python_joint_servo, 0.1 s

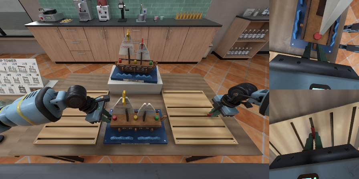R joints 118 72 -120 95 -90 64 -67, 453 -480 30, 1 1 -100, -100 0 -1, 8. L joints 85 52 -76 121 81 -69 -25, 403 141 74, 0 -41 -91, -100 0 0, 20. Torso joints 436. Base. Head 0 47. Camera 177 0 547, 68 0 -73, 0 -100 0
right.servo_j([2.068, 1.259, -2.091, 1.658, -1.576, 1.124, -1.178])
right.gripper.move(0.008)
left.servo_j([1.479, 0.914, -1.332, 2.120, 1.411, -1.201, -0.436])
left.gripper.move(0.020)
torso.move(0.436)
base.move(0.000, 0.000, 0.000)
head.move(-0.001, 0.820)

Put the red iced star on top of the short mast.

right.servo_j([2.083, 1.269, -2.082, 1.669, -1.576, 1.147, -1.177])
right.gripper.move(0.000)
left.servo_j([1.478, 0.912, -1.332, 2.121, 1.412, -1.197, -0.435])
